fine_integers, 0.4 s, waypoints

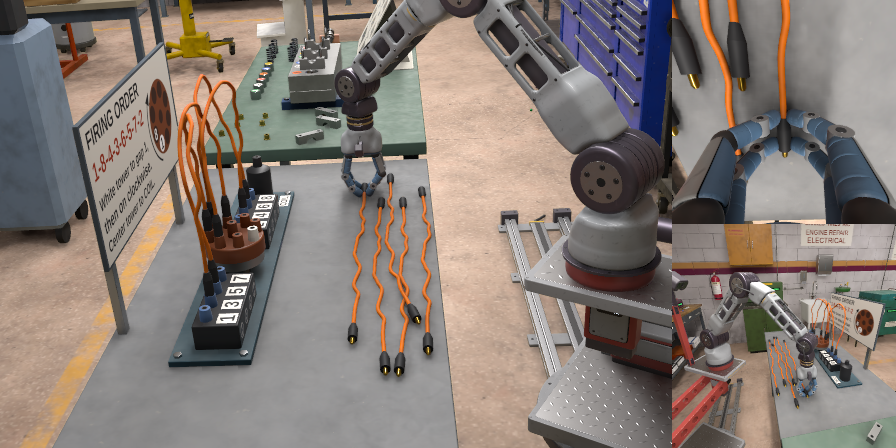R 237 -596 15, -1 0 -100, 52 -86 0, 5, tips 18 -10 146, 18 10 146, -18 14 146, -18 -13 147. Base. Camera 1684 408 773, -72 -54 -43, -57 82 -8
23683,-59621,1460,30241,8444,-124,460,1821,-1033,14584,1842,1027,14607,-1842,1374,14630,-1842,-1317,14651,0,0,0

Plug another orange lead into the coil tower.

23897,-59837,2524,30072,8395,-201,0,1821,809,13693,1842,-1665,13164,-1842,-1519,13181,-1842,1579,13201,-15,-11,2
